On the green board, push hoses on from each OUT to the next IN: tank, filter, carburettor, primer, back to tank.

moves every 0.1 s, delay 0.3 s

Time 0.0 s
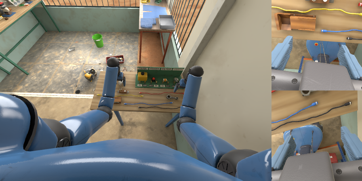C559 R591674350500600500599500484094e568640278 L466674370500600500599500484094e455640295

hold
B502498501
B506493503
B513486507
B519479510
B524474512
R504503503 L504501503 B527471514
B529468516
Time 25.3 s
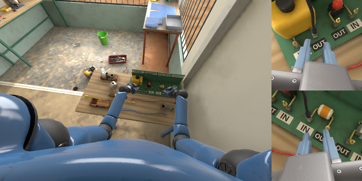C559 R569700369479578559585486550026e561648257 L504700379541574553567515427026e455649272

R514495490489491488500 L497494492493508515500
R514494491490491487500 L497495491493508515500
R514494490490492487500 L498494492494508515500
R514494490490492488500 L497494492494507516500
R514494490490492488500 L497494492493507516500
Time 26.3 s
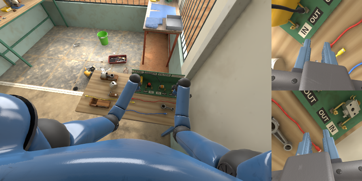C559 R584694358507597522556478580026e562645268 L501694370502597525531523408026e465644285

R514494490490492487500 L497494491494508515500
R514494490490491487500 L497494492494508516500
R514494490490491488500 L497494492493508516500
R514495490490492488500 L497494491493508515500
R513495490491493488500 L498494492494507514500
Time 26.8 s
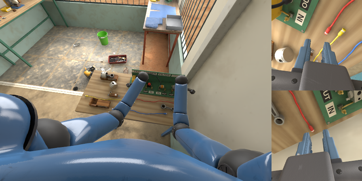C559 R592691352528596506537483591026e561644271 L500691365477596514510517402026e472640289

R512495491492493489500 L498494493494506513500
R510496493493494491500 L498495494495505511500
R507497495495496494500 L498497495497504508500
R504498497497498496500 L499498498499502504500
hold
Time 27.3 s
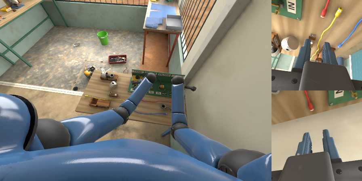C559 R601687346551586494518496598026e560644271 L498687361449586508491504400026e479636292

hold
hold
R500502500 L500502499
R500508500e500508499 L500508499e500508500
R500515499e500517499 L500516500e500517500
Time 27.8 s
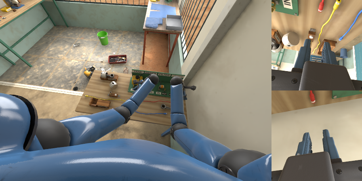C559 R603687345557582492514500599026e559644270 L497686359443582508487501401026e481635292

R500522500e500522499 L500522500e500521500
R500526501e500521500 L500526500e501520501
R500523500e500520499 L500524500e501519501
R500519499e500520499 L500519500e500519500
R500517499e500520500 L500517500500501500500e500519500
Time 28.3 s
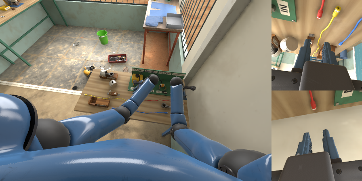C559 R603688345557582492514500599026e559643270 L497688359443582508487501401026e481634292

R500517500e500520500 L500517500e500520500
R500513500e500520500 L500513500500500500500e500520500
Re500512500 Le500512500
hold
hold
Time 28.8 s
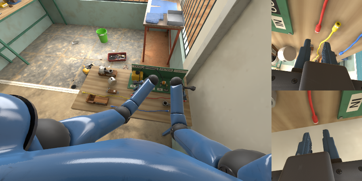C559 R603688345557582492514500599026e559643270 L497688359443582508487500401026e481634293

hold
hold
R501504500 L498504500
R503508500 L496508500
R506512499 L494513500
